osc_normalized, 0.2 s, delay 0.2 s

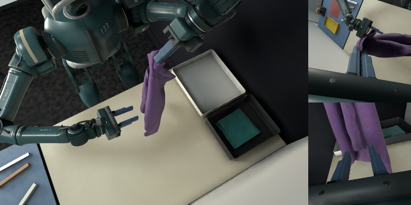R 435 9 1013, 0 97 -24, 100 0 0, 35. L 444 123 1309, -9 -69 -72, -21 72 -66, 3. Base. Camera 747 -44 1807, -36 17 -92, 47 88 -2

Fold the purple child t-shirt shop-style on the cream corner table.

[-0.002, 0.072, 0.008, 0.000, 0.000, 0.000, 0.41, 0.000, 0.000, 0.000, 0.000, 0.000, 0.000, 0.99, 0.000, 0.000, 0.000]
